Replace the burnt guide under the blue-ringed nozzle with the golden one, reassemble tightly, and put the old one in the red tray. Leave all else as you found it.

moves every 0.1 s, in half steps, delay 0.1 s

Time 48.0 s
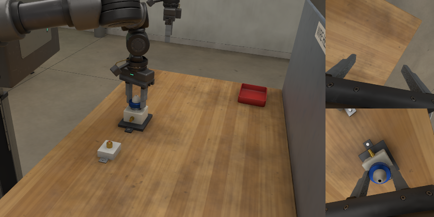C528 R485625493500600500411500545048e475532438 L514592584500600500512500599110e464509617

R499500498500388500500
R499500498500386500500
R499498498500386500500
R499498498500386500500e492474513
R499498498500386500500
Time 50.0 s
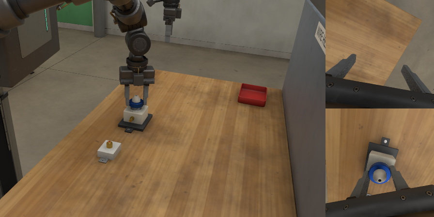C528 R485625493500600500593500537048e470516446 L514592584500600500512500599110e464508617

R499496498500386500500
R499496498500408500500e497494500
R499496498500452500500
hold
hold
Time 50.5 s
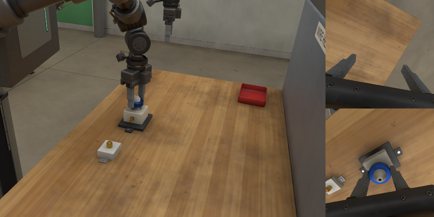C528 R485625493500600500555500584048e470516446 L514592584500600500512500599110e464509617

hold
R499476498
R500452497
R501434494
R505434484500504500500
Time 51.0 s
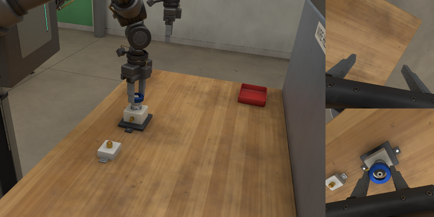C528 R485617493500600500555500583048e468510445 L514592584500600500512500599110e464509617

R520458456500514500500
R531492425500524500500
R540516403500532500500
R546524394500534500500
R545526392500534500500e507530418
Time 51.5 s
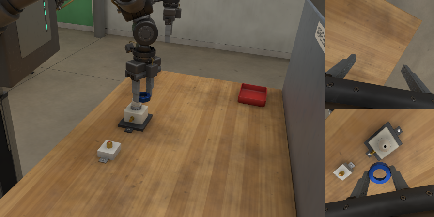C528 R493614475500600500571500570048e467509429 L514592583500600500512500599110e464509617

R541530398500532500500e507542415
R535550412500528500500e511556430
R529574429499524498500e517578445
R518592457499514498500e522586469
R509594481
